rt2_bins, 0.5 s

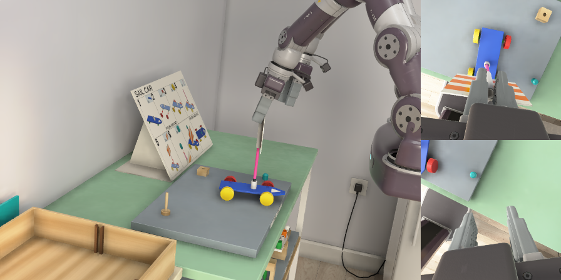R 429 -262 266, 18 15 -97, 62 -78 -1, 40. L 459 -21 261, 29 6 -95, 20 -98 0, 12. Base. Camera 153 1425 642, 28 -91 -30, -95 -31 9

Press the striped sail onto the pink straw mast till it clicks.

0 128 131 125 128 128 123 166 128 127 74 128 128 128 255 128 128 128
